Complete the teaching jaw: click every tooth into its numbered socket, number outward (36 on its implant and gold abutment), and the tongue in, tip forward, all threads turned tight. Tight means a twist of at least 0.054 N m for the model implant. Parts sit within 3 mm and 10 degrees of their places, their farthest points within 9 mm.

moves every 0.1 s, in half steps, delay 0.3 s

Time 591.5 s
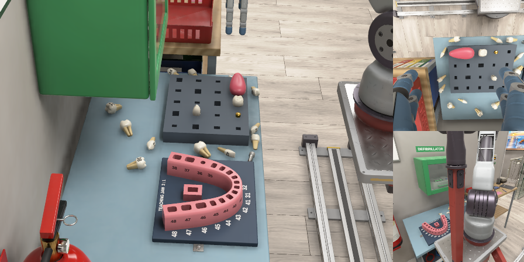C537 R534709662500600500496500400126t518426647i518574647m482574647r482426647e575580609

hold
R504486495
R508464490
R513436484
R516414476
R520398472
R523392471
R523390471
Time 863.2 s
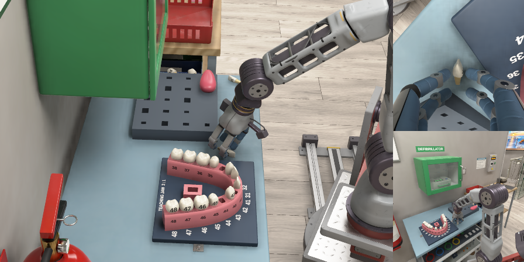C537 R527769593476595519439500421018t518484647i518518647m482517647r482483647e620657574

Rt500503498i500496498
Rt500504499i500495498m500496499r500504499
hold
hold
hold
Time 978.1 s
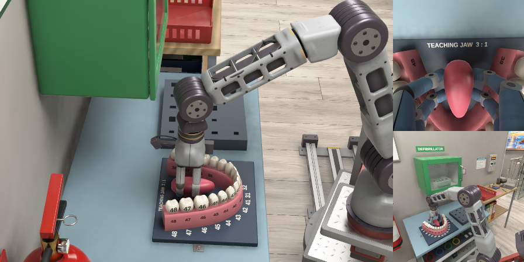C537 R503761546499600502503498600039t519473646i518528646m482526646r482476645e590665563

Rt500500499i500500499m500500499r500501499
R500498500t500498499i500503499m500502499r500499499
Rt500494500i500507500m500507500r500493500
Rt499493501i500506500m500508500r500491500
Rt499496502m500506501r500493501
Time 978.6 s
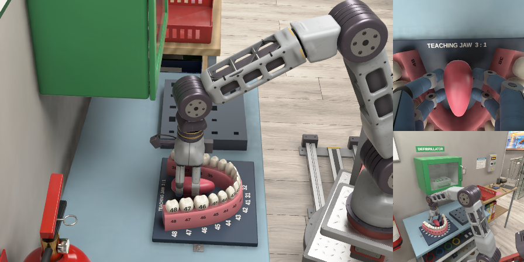C537 R503760546499600503503497600044t519470645i518530646m482528646r482473645e590665563

R500488500t500499501i500501501
R500464500
R506440500
R518424503498500499500
R527412507
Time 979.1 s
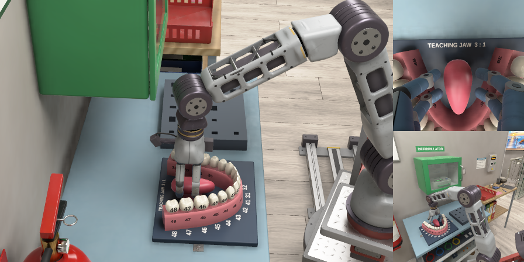C537 R503757546499600503503497600055t519464647i518535647m482536647r482464646e592665564

R531406509498500499500
R527430507
R516472504
R506500500
hold
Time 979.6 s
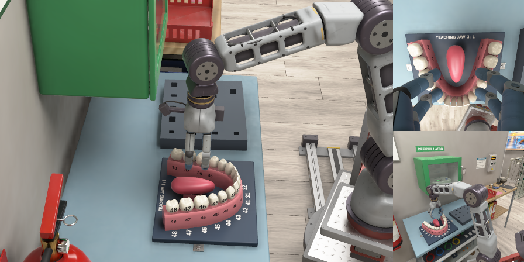C537 R509735548499600501503499600055t519464647i518535647m482536647r482464646e602661566

hold
hold
hold
hold
hold
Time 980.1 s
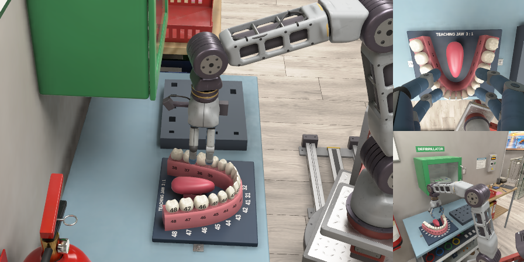C537 R510735548499600501503499600055t519464647i518535647m482536647r482464646e603660566

hold
hold
hold
hold
hold
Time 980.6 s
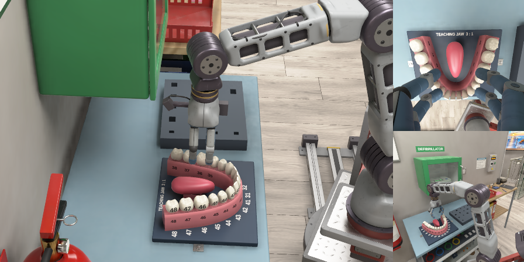C537 R510735548499600501503499600055t519464647i518535647m482536647r482464646e602661566

done
